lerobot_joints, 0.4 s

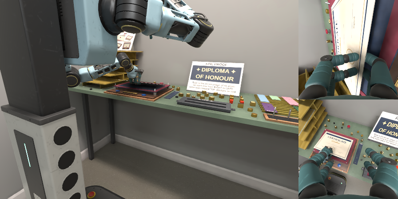R joints 78 35 -44 110 -116 102 -51, 532 -117 1177, 58 21 -79, 34 -94 0, 79, tips 18 -48 131, 19 48 131, -19 48 131, -19 -48 131. L joints 22 8 -40 101 -12 -75 42, 578 57 890, 76 0 -65, -65 1 -76, 0, tips 19 23 131, 19 13 110, -19 13 109, -19 23 131. Torso joints 700. Base. Camera -350 -513 1074, 85 44 -29, 46 -89 2
{"right_j1.pos": 77.7, "right_j2.pos": 34.9, "right_j3.pos": -44.3, "right_j4.pos": 110.2, "right_j5.pos": -116.3, "right_j6.pos": 102.2, "right_j7.pos": -51.4, "right_grip.pos": 71, "right_thumb_x.pos": 18.5, "right_thumb_y.pos": -48.1, "right_thumb_z.pos": 131.3, "right_index_x.pos": 18.6, "right_index_y.pos": 47.6, "right_index_z.pos": 131.2, "right_middle_x.pos": -18.6, "right_middle_y.pos": 48.4, "right_middle_z.pos": 131.2, "right_ring_x.pos": -18.6, "right_ring_y.pos": -47.7, "right_ring_z.pos": 131.4, "left_j1.pos": 22.3, "left_j2.pos": 7.6, "left_j3.pos": -39.8, "left_j4.pos": 100.9, "left_j5.pos": -11.8, "left_j6.pos": -75.4, "left_j7.pos": 41.6, "left_grip.pos": 0, "left_thumb_x.pos": 19.1, "left_thumb_y.pos": 22.8, "left_thumb_z.pos": 131.1, "left_index_x.pos": 18.6, "left_index_y.pos": 13.0, "left_index_z.pos": 109.7, "left_middle_x.pos": -18.6, "left_middle_y.pos": 13.3, "left_middle_z.pos": 109.1, "left_ring_x.pos": -18.6, "left_ring_y.pos": 23.1, "left_ring_z.pos": 130.5, "t1.pos": 699.6, "forward.pos": 0.0, "left.pos": 0.0, "turn_left.pos": 0.0}

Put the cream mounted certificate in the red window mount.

{"right_j1.pos": 77.7, "right_j2.pos": 35.0, "right_j3.pos": -44.3, "right_j4.pos": 110.3, "right_j5.pos": -116.3, "right_j6.pos": 102.2, "right_j7.pos": -51.4, "right_grip.pos": 71, "right_thumb_x.pos": 18.5, "right_thumb_y.pos": -48.3, "right_thumb_z.pos": 131.2, "right_index_x.pos": 18.6, "right_index_y.pos": 47.9, "right_index_z.pos": 131.2, "right_middle_x.pos": -18.6, "right_middle_y.pos": 48.3, "right_middle_z.pos": 131.7, "right_ring_x.pos": -18.6, "right_ring_y.pos": -48.0, "right_ring_z.pos": 131.4, "left_j1.pos": 30.3, "left_j2.pos": 2.0, "left_j3.pos": -34.6, "left_j4.pos": 91.7, "left_j5.pos": 0.1, "left_j6.pos": -88.1, "left_j7.pos": 34.3, "left_grip.pos": 56, "left_thumb_x.pos": 18.7, "left_thumb_y.pos": 42.3, "left_thumb_z.pos": 130.8, "left_index_x.pos": 18.6, "left_index_y.pos": -36.5, "left_index_z.pos": 130.3, "left_middle_x.pos": -18.6, "left_middle_y.pos": -35.8, "left_middle_z.pos": 130.3, "left_ring_x.pos": -18.6, "left_ring_y.pos": 47.0, "left_ring_z.pos": 130.7, "t1.pos": 699.6, "forward.pos": 0.1, "left.pos": 0.1, "turn_left.pos": 0.0}
